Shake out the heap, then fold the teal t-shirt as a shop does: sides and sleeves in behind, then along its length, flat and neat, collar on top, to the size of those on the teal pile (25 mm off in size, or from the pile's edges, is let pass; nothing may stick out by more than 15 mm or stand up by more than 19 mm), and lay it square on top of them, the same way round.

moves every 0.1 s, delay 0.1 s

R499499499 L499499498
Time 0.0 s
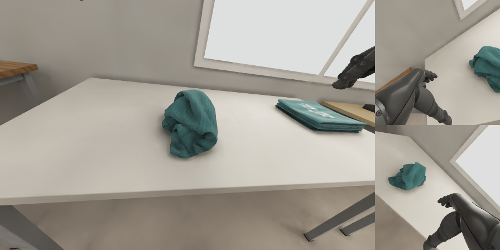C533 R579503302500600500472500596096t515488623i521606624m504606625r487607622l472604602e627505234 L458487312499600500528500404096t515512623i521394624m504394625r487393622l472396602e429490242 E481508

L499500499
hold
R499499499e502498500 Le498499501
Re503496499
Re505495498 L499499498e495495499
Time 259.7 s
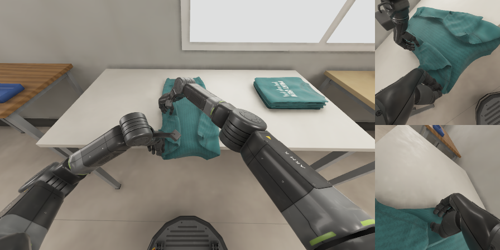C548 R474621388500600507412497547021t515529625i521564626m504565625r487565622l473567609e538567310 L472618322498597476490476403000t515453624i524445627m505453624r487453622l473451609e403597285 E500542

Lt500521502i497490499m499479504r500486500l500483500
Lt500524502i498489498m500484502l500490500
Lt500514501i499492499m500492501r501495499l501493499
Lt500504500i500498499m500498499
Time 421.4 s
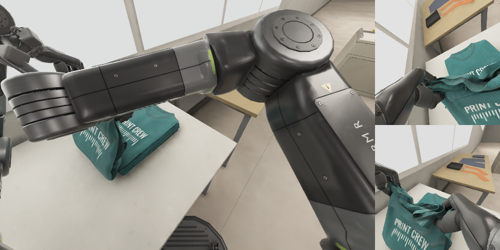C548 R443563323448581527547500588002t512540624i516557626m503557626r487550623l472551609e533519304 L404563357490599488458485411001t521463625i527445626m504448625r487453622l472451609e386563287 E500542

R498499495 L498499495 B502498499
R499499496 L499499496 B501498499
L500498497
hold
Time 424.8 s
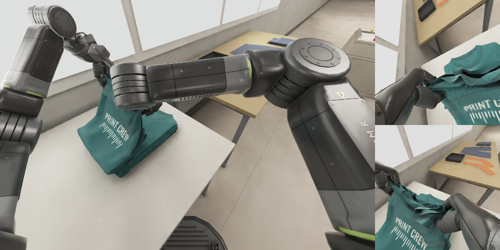C548 R458572340441579519546513588002t512539624i516557626m503557626r487550623l472551609e553529311 L418571374481596478460472412001t521463625i527445626m504448625r487453622l472451609e399557300 E500542

R502501500 L502501500
hold
R501499499
hold
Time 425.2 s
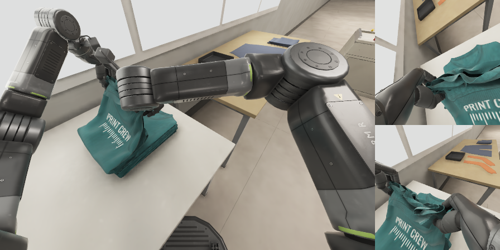C548 R459573341441578518546514588002t512539624i516557626m503557626r487550623l472551609e554530311 L419573374481596478460472412001t521463625i527445626m504448625r487453622l472451609e400557300 E500542

R501499499
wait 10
R503499500 L504499500499500500500
R506500501 L506500501
R509502502500500501500 L509502502499500501500
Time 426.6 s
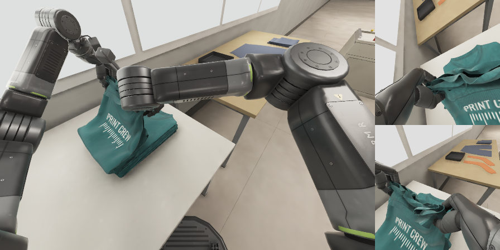C548 R459573341441578518546514588002t512539624i516557626m503557626r487550623l472551609e554530311 L419573375481596477460472413001t521463625i527445626m504448625r487453622l472451609e400557300 E500542

R511504502499500501500 L511503503
R513506504498501501500 L512505504499500501500
R513507505498500501500 L513506504498500501500
R512508505498500502500 L512507505498500502500
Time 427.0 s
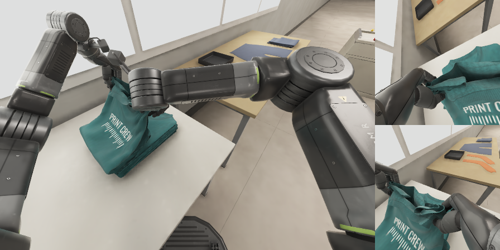C548 R463575343440578517546516587002t512539624i516557626m503557626r487550623l472551609e558532312 L423575376480595476461470413001t521463625i527445626m504448625r487453622l472451609e403557302 E500542

R511508505 L511508505
R510510506499500502500 L510510506499501502500
R509511506498500502500 L509511505498500502500
R509512506e509508501 L509512505
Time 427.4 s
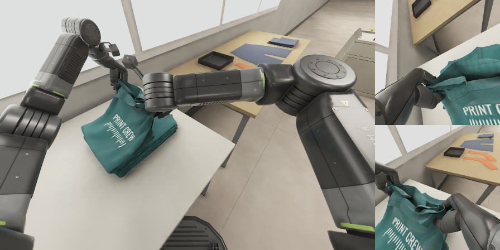C548 R466579345438577516545518587002t512539624i516557626m503557626r487550622l472551609e563535312 L426579379478594474461468414001t521463625i527445626m504448625r487453622l472451609e407558304 E500542

R509512506498500501500e509505500 L509512505498500501500
R508512505498500502500 L508513505
R507512505 L507511506499500502500
R506513506499500501500 L505513505498500502500
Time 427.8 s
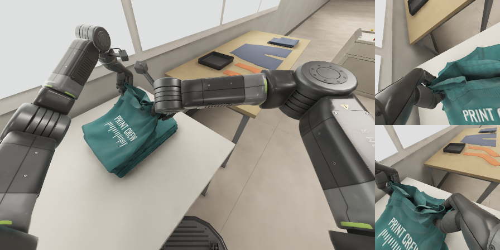C548 R469585348436576513545523586002t512539624i516557626m503557626r487550622l472551609e566538312 L430585381477593472462465415001t521463625i527445626m504448625r487453622l472451609e411559306 E500542

R505512506498500501500 L506512506498500502500
R504512506498500502500 L504512506
R504513506 L504512506499500502500
R503512506499500501500 L502512505
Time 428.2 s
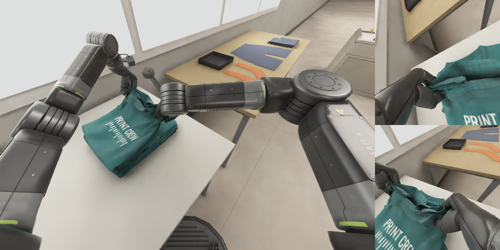C548 R471590350435575512544525586002t512539624i516557626m503557626r487550622l472551609e568542313 L431590384475592470463462415001t521463625i527445626m504448625r487453622l472451609e415559308 E500542

R502510505499500501500 L502510505499501501500
R502508504 L501507503
R501505502499500501500 L501505502499500501500
R501501501
